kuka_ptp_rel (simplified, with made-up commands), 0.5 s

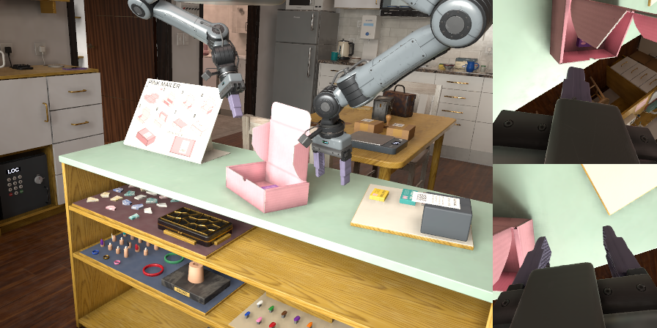R joints 31 59 -104 121 -14 -59 109, 197 -226 126, 21 1 -98, 0 -100 -1, 72. L joints 18 68 -64 126 -50 -13 111, 209 176 225, -13 -52 -85, -20 -82 53, 0. Torso joints 647. Base. Camera -761 -889 509, 66 69 -30, 73 -68 4

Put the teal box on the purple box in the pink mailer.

R: PTP_REL {A1 8.83, A2 -0.49, A3 7.79, A4 -10.21, A5 -18.11, A6 15.61, A7 -0.09}
L: PTP_REL {A1 0.05, A2 0.04, A3 0.04, A4 0.07, A5 -0.07, A6 0.03, A7 0.08}
